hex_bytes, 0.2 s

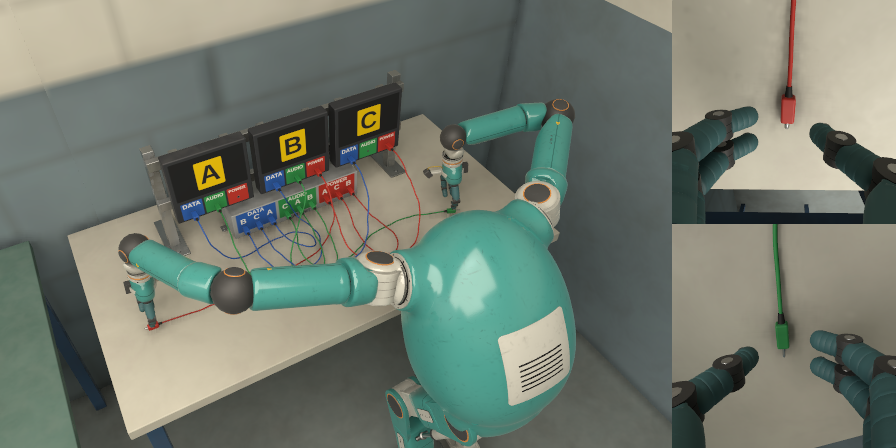R 332 1210 1330, 10 99 3, -12 -2 99, 40, tips 0 -29 146, 12 28 147, -12 28 147. L -495 1213 910, -9 99 -4, 43 1 -90, 40, tips 0 29 146, 12 -28 147, -12 -28 147. Base. Camera 2087, -1 70 71, 100 2 0

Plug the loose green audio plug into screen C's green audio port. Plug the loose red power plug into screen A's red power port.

8157FB8DA800800800C5380084C7FF8007BF8018007BD7FF83181A8C87FC8017E2C398007B780280084680180084A803800800800
